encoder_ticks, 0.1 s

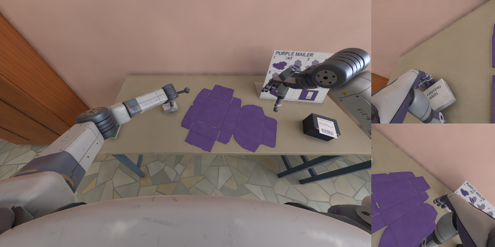R joints 40 71 -25 119 -118 81 -144, 513 -358 1040, 0 0 -100, 100 0 0, 96, tips 15 -12 123, 21 106 124, 4 106 125, -13 107 122, -28 104 102. L joints 64 16 -80 64 30 -70 78, 697 103 804, 0 0 -100, -93 -36 0, 81, tips 15 1 124, 21 -95 125, 4 -95 125, -13 -96 122, -28 -97 106. Torso joints 701. Base. Head 0 54. Camera 123 0 1403, 58 0 -81, 0 -100 0
2502,2852,1761,3401,708,2972,409,96,15,-12,123,21,106,124,4,106,125,-13,107,122,-28,104,102,2773,2229,1135,2775,2386,1249,2941,81,15,1,124,21,-95,125,4,-95,125,-13,-96,122,-28,-97,106,701,0,0,2048,2048,2666

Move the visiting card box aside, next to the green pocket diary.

2502,2853,1761,3401,708,2972,409,96,15,-12,123,21,106,124,4,106,125,-13,107,122,-28,104,102,2769,2227,1135,2768,2382,1256,2942,82,15,1,124,21,-95,125,4,-95,125,-13,-95,122,-27,-96,106,701,0,0,2048,2046,2665
